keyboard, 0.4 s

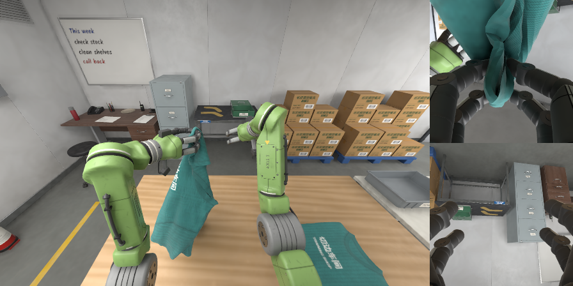R 116 330 553, -15 67 73, -98 0 -20, 93, tips 19 -54 146, 18 54 146, -18 54 146, -18 -54 146. L -71 251 423, 56 21 80, -82 0 58, 1, tips 18 9 144, 18 -7 143, -18 -9 144, -18 8 143. Base. Head 0 33. Camera 1669, 0 55 84, 100 0 0

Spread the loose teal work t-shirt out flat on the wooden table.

L> x1
